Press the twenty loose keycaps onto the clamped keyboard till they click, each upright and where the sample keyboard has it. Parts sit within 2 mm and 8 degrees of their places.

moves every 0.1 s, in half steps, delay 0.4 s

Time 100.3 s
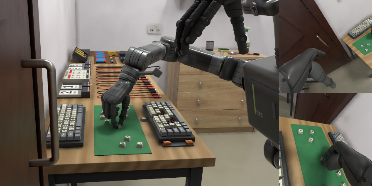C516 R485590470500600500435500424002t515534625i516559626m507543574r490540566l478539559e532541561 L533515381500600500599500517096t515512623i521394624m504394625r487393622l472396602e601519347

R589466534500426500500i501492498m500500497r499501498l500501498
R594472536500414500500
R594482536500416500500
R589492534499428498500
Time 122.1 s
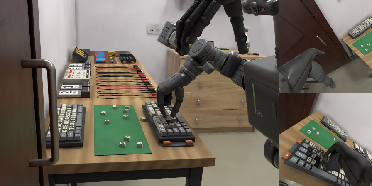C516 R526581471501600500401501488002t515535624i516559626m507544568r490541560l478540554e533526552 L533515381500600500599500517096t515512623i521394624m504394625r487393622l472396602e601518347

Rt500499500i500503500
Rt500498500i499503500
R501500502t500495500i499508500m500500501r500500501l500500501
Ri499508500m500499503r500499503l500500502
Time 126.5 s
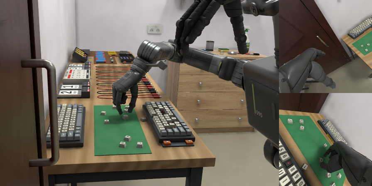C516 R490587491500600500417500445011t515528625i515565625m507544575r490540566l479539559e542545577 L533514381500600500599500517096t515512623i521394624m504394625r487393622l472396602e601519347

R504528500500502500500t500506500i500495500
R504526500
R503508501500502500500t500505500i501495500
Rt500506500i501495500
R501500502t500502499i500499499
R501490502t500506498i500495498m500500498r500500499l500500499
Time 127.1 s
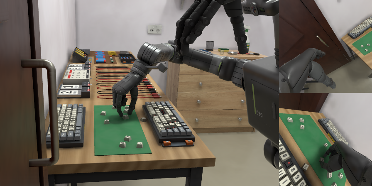C516 R490590491500600500416500445006t515532625i515562625m507544575r490540566l479539559e542547577 L533515381500600500599500517096t515512623i521394624m504394625r487393622l472396602e601519347

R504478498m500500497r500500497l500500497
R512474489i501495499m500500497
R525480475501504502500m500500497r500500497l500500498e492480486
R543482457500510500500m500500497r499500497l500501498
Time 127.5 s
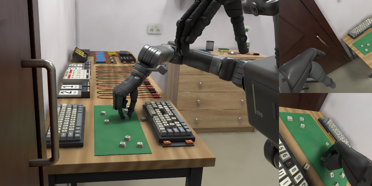C516 R490590491500600500416500446004t515533625i516560626m507544575r490540566l479539559e542547577 L533514381500600500599500517096t515512623i521394624m504394625r487393622l472396602e601519347

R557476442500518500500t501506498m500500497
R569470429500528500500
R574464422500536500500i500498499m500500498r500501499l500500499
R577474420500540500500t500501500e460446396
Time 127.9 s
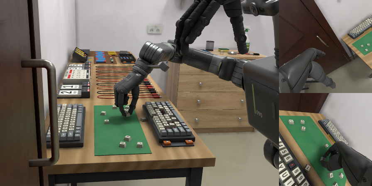C516 R493587488500600500415500447003t515534625i516559626m507544571r491540562l479539556e540543574 L533514381500600500599500517096t515512623i521394624m504394625r487393622l472396602e601518347

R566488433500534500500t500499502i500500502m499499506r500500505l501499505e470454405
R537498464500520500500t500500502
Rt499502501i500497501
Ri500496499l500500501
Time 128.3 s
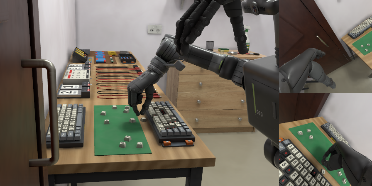C516 R504582476500600500408500462000t516540623i517555624m507544568r490540561l478540555e535538564 L533515381500600500599500517096t515512623i521394624m504394625r487393622l472396602e601518346

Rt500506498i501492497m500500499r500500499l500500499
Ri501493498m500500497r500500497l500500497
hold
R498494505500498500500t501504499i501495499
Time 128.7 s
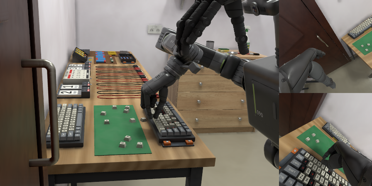C516 R513580466500600500403500477000t515540625i516555626m506543574r490540565l479539559e531532552 L533515380500600500599500517096t515512623i521394624m504394625r487393622l472396602e601518347

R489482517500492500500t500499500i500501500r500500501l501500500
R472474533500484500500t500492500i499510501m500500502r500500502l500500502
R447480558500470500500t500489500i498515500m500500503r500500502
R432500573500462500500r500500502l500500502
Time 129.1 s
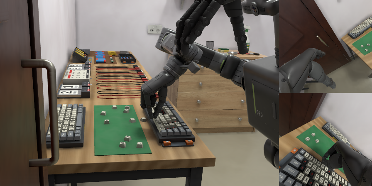C516 R513580467500600500403500477000t515541624i516552626m506543571r490540563l478539557e531532552 L533515381500600500599500517096t515512623i521394624m504394625r487393622l472396602e601518347

R436524571498462501500
R452542555498470501500i499503500
R473544530500482500500i500501500e514528531
R489534513
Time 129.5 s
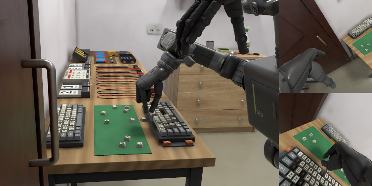C516 R507577472500600500406500466002t515534625i516558627m506543573r490540565l478539558e534534561 L533515380500600500599500517096t515512623i521394624m504394625r487393622l472396602e601518347

R499516503
R503506501
hold
hold
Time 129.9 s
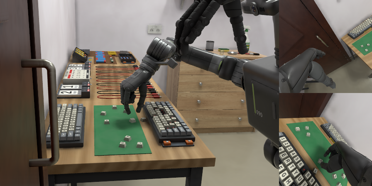C516 R497584484501600500415500447011t515529625i515565626m506543574r490540566l478539559e539543573 L533515381500600500599500517096t515512623i521394624m504394625r487393622l472396602e601519347

R501514502500502500500t500502500i500499500
R501528502t500506500i500495500
R503524501500502500500i500495500
R503510501t500506500i500494500
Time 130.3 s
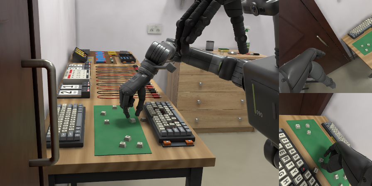C516 R496587484500600500415500447011t515529625i515565626m506543574r490540566l478539559e539544573 L533514381500600500599500517096t515512623i521394624m504394625r487393622l472396602e601519347

Rt500506500i501494500
Rt500502499i500497499
R503502501500500500500t500505498i501493498m500500499r500500499l501500499
Rt501505498m500500497r500500497l501500497
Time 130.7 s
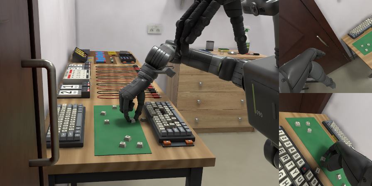C516 R496590484500600500415500448004t515533625i515561626m506543574r490540566l478539559e539545573 L533515381500600500599500517096t515512623i521394624m504394625r487393622l472396602e601519347

Rt501507498i501492498
R504500503m500500497r500500497l500500497
R504490503m500500497r500501497l500501498
R504478500
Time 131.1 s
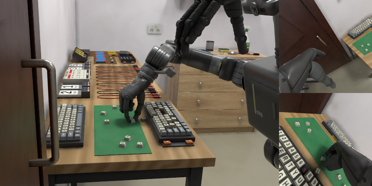C516 R496590484500600500415499448002t515535625i515560626m506544573r490540564l479539558e539546573 L533515381500600500599500517096t515512623i521394624m504394625r487393622l472396602e601519347

R512470489500502500500m500500497l500501499
R525470475500506500500
R543466457500514500500
R556460443500524500500e473456442
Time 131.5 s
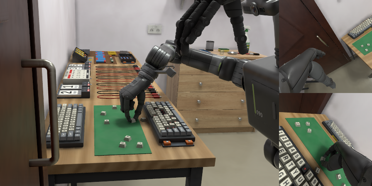C516 R496590484500600500415500448002t515535625i516559626m506544570r490541561l479540555e539545573 L533515381500600500599500517096t515512623i521394624m504394625r487393622l472396602e601519347

R572468427500536500500e465446414
R581482418500546500500e461444385
R581494418500546500500
R573498425500538500500
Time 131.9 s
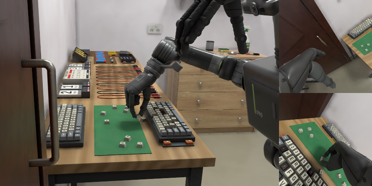C516 R502583478500600500411500454002t515535625i516559626m506544567r490541560l478541554e537542569 L533514381500600500599500517096t515512623i521394624m504394625r487393622l472396602e601519347

R556500443500524500500
R537502464
R519502485
hold
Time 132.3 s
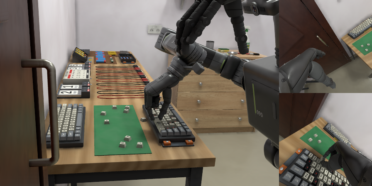C516 R517580462500600500402500481002t515535625i516559626m506544567r490541560l478541554e530532549 L533515380500600500599500517096t515512623i521394624m504394625r487393622l472396602e601518347

hold
hold
hold
R502502504500498500500t500503499i500497499
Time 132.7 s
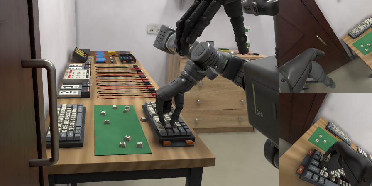C516 R524581455499600500401499488002t515535625i516559626m506544567r490541560l478541554e528529535 L533515381500600500599500517096t515512623i521394624m504394625r487393622l472396602e601518347

R503506505t499500500i500499500
R503506505500498500500t500499500i500501500
Rt500499500i500502500
Rt501498500i500503500
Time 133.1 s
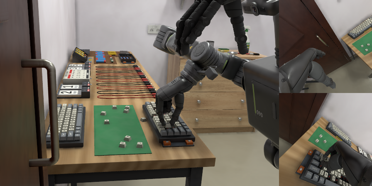C516 R524581455500600500401500488002t515535625i516559626m506544567r490541560l478541554e528529535 L533515381500600500599500517096t515512623i521394624m504394625r487393622l472396602e601518347

Rt500498500i499503500
Rt500495500i499507500m500500502r500500502l500500502
Ri499507499m500500505r500499503
Rt500498499m500500505
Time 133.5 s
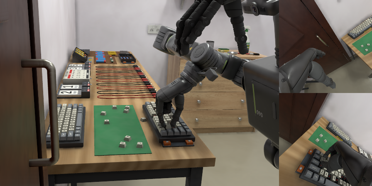C516 R524582456500600500401500487005t515533625i516561626m506544567r490541560l478541554e528529536 L533515381500600500599500517096t515512623i521394624m504394625r487393622l472396602e601518347

Rm500499503r500500502l500500502
R505492504501500497500i500499500m500500502r500500502
R512486505500500491500r500500502
R517484507501500488500i500498500r500500502
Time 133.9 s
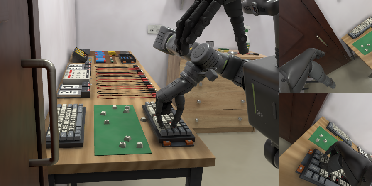C516 R524582456500600500401500487013t515528625i515567625m506544572r490540563l478541556e528529536 L533515381500600500599500517096t515512623i521394624m504394625r487393622l472396602e601518347

R520490507501500486500m500500501l500499501
R517500507502500487500
R509510504
R504518503l501500501
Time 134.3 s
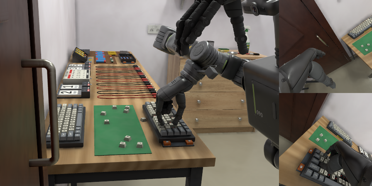C516 R525581456504600500401504487012t515529624i515567625m506543573r490540565l478541558e528529536 L533515381500600500599500517096t515512623i521394624m504394625r487393622l472396602e601518347

R501528502e496510497
R504530503t500500501i500500501l501499501
R505528502
R507518501i499503502
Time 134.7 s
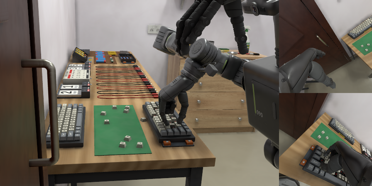C516 R528581457510599501401510487011t515529624i515566625m506543574r490540566l478540559e528530536 L533515381500600500599500517096t515512623i521394624m504394625r487393622l472396602e601518347

R508502502i499504502
R508486502i499505503
R505472502i499505502
R504468503
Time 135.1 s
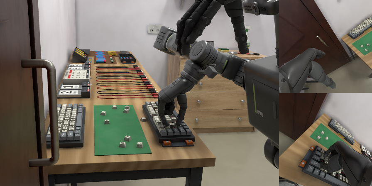C516 R527582457508600500401508487009t515528625i516562624m506543574r490540566l479539560e528530537 L533515381500600500599500517096t515512623i521394624m504394625r487393622l472396602e601518347

Ri500499499
Ri500498499
R501498502
hold
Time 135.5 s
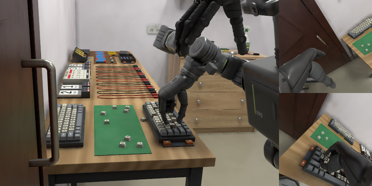C516 R528579456510599501401510487012t515528625i515568627m506543574r490540566l479539560e528529536 L533515380500600500599500517096t515512623i521394624m504394625r487393622l472396602e601519347

R500496500
R490488494499502503500
R474480482499506503500
R449484464498512505500
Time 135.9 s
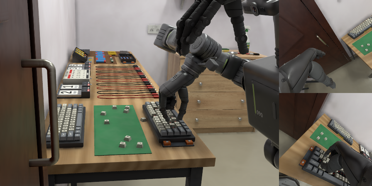C516 R528578457510599501401510487011t515528625i515566626m506543574r490540566l479539560e529528537 L533515381500600500599500517096t515512623i521394624m504394625r487393622l472396602e601518347

R430492449500516509500e497494445
R421508442498520510500e496502434
R422520444498520510500e495510432
R434538454498516510500
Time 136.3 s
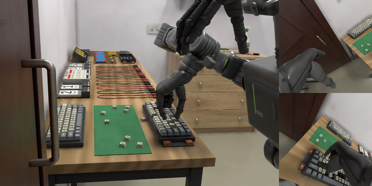C516 R524575454509600501401509489011t515528625i515566626m506543574r490540566l479539560e529527535 L533514381500600500599500517096t515512623i521394624m504394625r487393622l472396602e601518347

R447546465500512509500
R468544479498508505500
R486536491
R497520499
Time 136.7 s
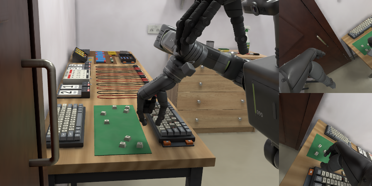C516 R509578443503600500400503502011t515528625i515566626m506543574r490540566l479539560e528527523 L533515380500600500599500517096t515512623i521394624m504394625r487393622l472396602e601518347

hold
hold
hold
R504514503500502500500t500506500i501493500
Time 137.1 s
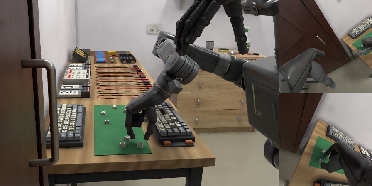C516 R503586438501600500400501507011t515528625i515566626m506543574r490540566l479539560e527532517 L533515381500600500599500517096t515512623i521394624m504394625r487393622l472396602e601518347

R504528503501504502500
R502526504t500506500i501493500
R501510502500502500500t500506500i501493500
Rt501504499i501496499l500500499
Rt501507497i501494497m500500497r500500497l500500498
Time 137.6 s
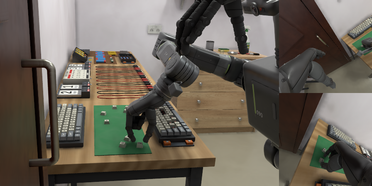C516 R503588438500600500400500507007t515531625i515562626m506543574r490540566l479539560e526533517 L533515381500600500599500517096t515512623i521394624m504394625r487393622l472396602e601518347

Rl500500497
Rm500500497r500500497
R504502503m500500497r500500497l501501498
R504500503
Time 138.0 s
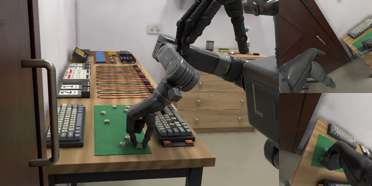C516 R503590438500600500400500509003t515534625i516559626m506543573r490540565l479539559e526535516 L533515381500600500599500517096t515512623i521394624m504394625r487393622l472396602e601518347

R504490503t500505499m500500497r500501498l500501498
R503478505
R507470517e505480513
R516472534
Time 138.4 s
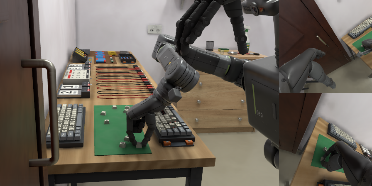C516 R503590438500600500400500509002t515534624i516559626m506544570r490540562l479539556e526535516 L533515381500600500599500517096t515512623i521394624m504394625r487393622l472396602e601519347

R527468558500496500500
R534464577500492500500
R542466595500486500500
R550478605500484500500e517488611
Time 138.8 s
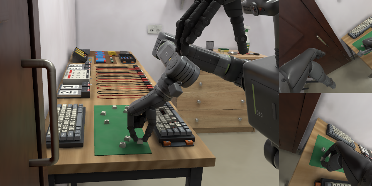C516 R503587440500600500400500509003t515534624i516559625m506544568r490541561l479540555e526533517 L533514380500600500599500517096t515512623i521394624m504394625r487393622l472396602e601518347

R551490611500482500500e524498621
R551496611502480499500e531506622
R550498605502482499500e537512616
R545500596502488499500e542514604
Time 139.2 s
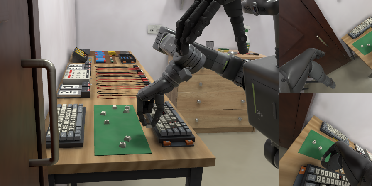C516 R510581456500600500400500502003t515534624i516559625m506544568r490541561l479540555e527530532 L533515381500600500599500517096t515512623i521394624m504394625r487393622l472396602e601518347

R534500572
R521504548499498498500
R511502524
hold
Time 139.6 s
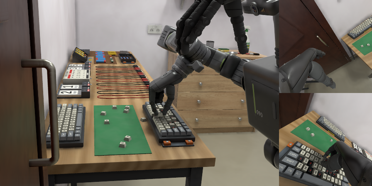C516 R520580477499600500401499490003t515534624i516559625m506544568r490541561l479540555e533530556 L533514381500600500599500517096t515512623i521394624m504394625r487393622l472396602e601518347

R503498501
hold
hold
R500502500t501503499i500497499
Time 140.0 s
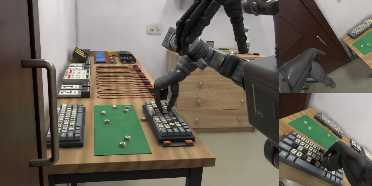C516 R524581486500600499401500488003t515534624i516559625m506544568r490541561l479540555e539532568 L533515381500600500599500517096t515512623i521394624m504394625r487393622l472396602e601518347

R500506500500502500500t500501500i500499500
Rt500499500i500501500
R503502501t500498500i500502500
Rt500498500i500503500
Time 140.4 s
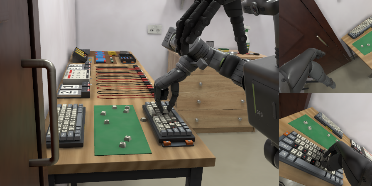C516 R524581486500600500401500488003t515534624i516559625m506544568r490541561l479540555e539532568 L533515381500600500599500517096t515512623i521394624m504394625r487393622l472396602e601518347

Rt500497500i500503500
Rt500495500i499506500m500500502r500500502l500500502
Ri499506500
Rt501496500i499505500m500501503r499500503
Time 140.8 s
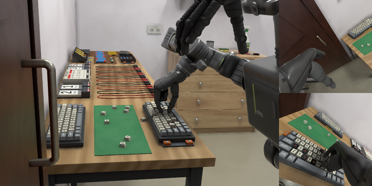C516 R524582485500600500401500489005t515532625i516560625m506544568r490541561l479540555e538533567 L533515381500600500599500517096t515512623i521394624m504394625r487393622l472396602e601518347

R505494502501502497500m500500502l500500502
R512486505502502492500i499502500m500500502r500500502
R517484507502500487500t500501500i499500500m500500502r500500502
R522490507501500486500i500498500m500500502l500500501
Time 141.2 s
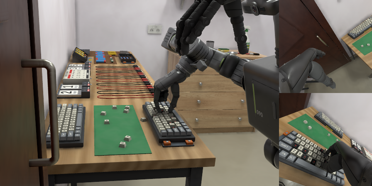C516 R524582485500600500401500489012t515528624i515565625m507544569r490541562l478540556e538533567 L533515381500600500599500517096t515512623i521394624m504394625r487393622l472396602e601518347

R519502506501500488500r500499501
R509510504t500501500m500500502
R504520503l501499501
R501528502
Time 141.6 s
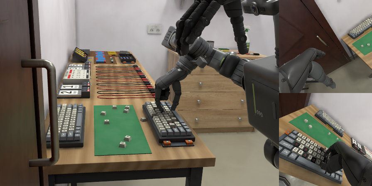C516 R527580486507600501401508490013t515527624i515567625m507544572r490541565l478540558e539532567 L533515381500600500599500517096t515512623i521394624m504394625r487393622l472396602e601518347

R504532503
hold
R508518502i500504502
R510502502i499505503
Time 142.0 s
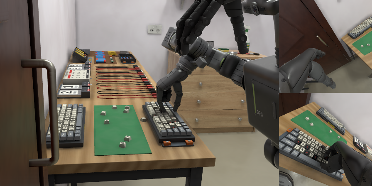C516 R527582486509600501401509490011t515528624i515564625m507544574r490540566l478539559e539533568 L533514381500600500599500517096t515512623i521394624m504394625r487393622l472396602e601518347

R510486502i499505503e505486497
R507472501i499505502
R503468501
Ri500499499
